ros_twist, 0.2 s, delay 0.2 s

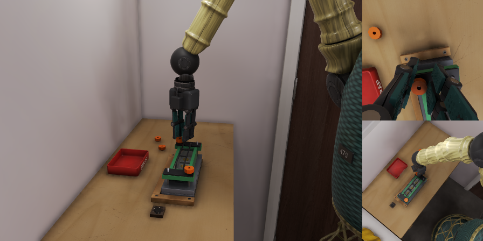R 571 -279 984, 1 0 -100, -78 63 0, 24. Camera 631 663 1364, -5 -94 -34, -100 5 1

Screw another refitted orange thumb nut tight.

twist: {linear: {x: 0.043, y: -0.016, z: 0.002}, angular: {x: -0.02, y: 0.00, z: 2.22}}
gripper: {position: 0.032}
